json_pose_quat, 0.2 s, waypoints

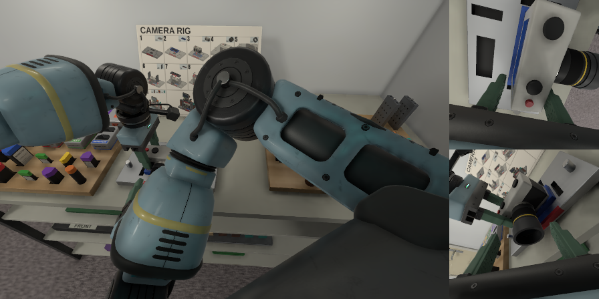R 473 3 79, 92 -28 -27, -39 -60 -70, 80. L 602 -13 75, 0 0 -100, -84 54 0, 56. Base. Head -27 47. Camera 200 -36 466, 61 -31 -73, -45 -89 0
{"right": {"position": [0.473, 0.003, 0.079], "rotation": [0.156, -0.675, 0.421, -0.585], "gripper": 0.080}, "left": {"position": [0.602, -0.013, 0.075], "rotation": [0.001, 0.478, -0.878, -0.002], "gripper": 0.056}, "base": [0.000, 0.000, 0.000], "head": [-0.465, 0.812]}

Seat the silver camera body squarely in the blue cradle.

{"left": {"position": [0.602, -0.013, 0.076], "rotation": [0.000, 0.479, -0.878, -0.001]}}
